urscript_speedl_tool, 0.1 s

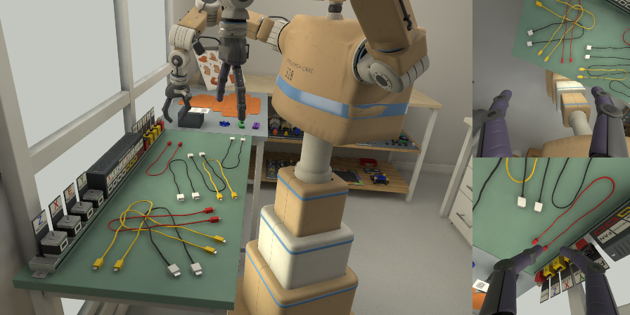R -209 426 1261, -11 98 16, -82 0 -58, 26, tips 0 -22 146, 0 21 147. L -3 220 768, 0 100 0, -35 0 94, 126, tips 0 75 146, 0 -74 147. Base. Camera 583, 2 42 91, 100 -5 0

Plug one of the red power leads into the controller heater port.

speedl(in_tool([-0.163, -0.008, 0.205, 0.28, -0.14, 1.13]), a=5) # right
rq_move(202) # right
set_thumb([0.000, 0.000, 0.000]) # right
set_index([0.000, 0.000, 0.000]) # right
speedl(in_tool([0.000, 0.000, 0.000, 0.00, 0.00, 0.00]), a=5) # left
rq_move(0) # left
set_thumb([0.000, 0.000, 0.000]) # left
set_index([0.000, 0.000, 0.000]) # left
set_base([0.000, 0.000, 0.00])
